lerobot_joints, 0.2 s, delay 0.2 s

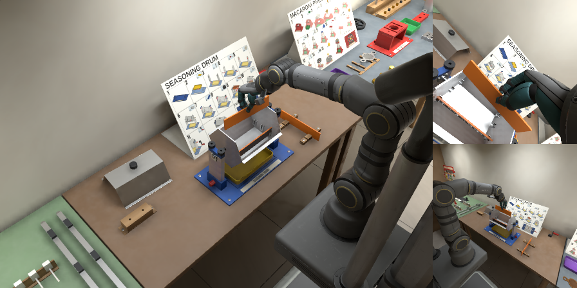R joints 4 -9 2 114 3 37 -5, 468 0 264, 0 0 -100, 100 0 0, 0, tips 14 34 104, 20 45 105, 5 43 105. Torso joints 520. Base. Camera -169 741 1116, 50 -48 -72, -70 -72 -1
{"j1.pos": 4.5, "j2.pos": -8.6, "j3.pos": 1.6, "j4.pos": 114.4, "j5.pos": 3.5, "j6.pos": 37.2, "j7.pos": -5.0, "grip.pos": 0, "thumb_x.pos": 14.0, "thumb_y.pos": 33.8, "thumb_z.pos": 104.1, "index_x.pos": 20.4, "index_y.pos": 44.9, "index_z.pos": 104.9, "middle_x.pos": 5.5, "middle_y.pos": 43.4, "middle_z.pos": 105.3, "t1.pos": 519.5, "forward.pos": 0.0, "left.pos": 0.0, "turn_left.pos": 0.0}

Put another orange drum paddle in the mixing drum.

{"j1.pos": 5.3, "j2.pos": -14.7, "j3.pos": 3.0, "j4.pos": 123.3, "j5.pos": 1.6, "j6.pos": 26.9, "j7.pos": -1.1, "grip.pos": 0, "thumb_x.pos": 18.5, "thumb_y.pos": 61.9, "thumb_z.pos": 88.0, "index_x.pos": 16.3, "index_y.pos": 30.6, "index_z.pos": 97.8, "middle_x.pos": 4.0, "middle_y.pos": 27.1, "middle_z.pos": 94.8, "t1.pos": 519.5, "forward.pos": -0.1, "left.pos": 0.2, "turn_left.pos": 0.0}
